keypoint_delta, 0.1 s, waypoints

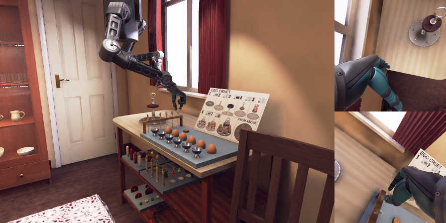R 68 286 1442, -1 100 0, 85 0 53, 8, tips 15 30 124, 15 62 125, 6 44 74, -10 40 66. L -135 152 1980, -68 71 19, -70 -70 14, 96, tips 15 12 123, 21 -106 124, 4 -106 125, -13 -107 122. Base. Camera 436, 0 21 98, 100 1 0

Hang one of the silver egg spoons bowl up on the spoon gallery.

R498518498506501505494501497t500505500i501496500m500500501r500500500 L500500500500500500500499500t500500500i500500500m500500500r500500500 B500500500
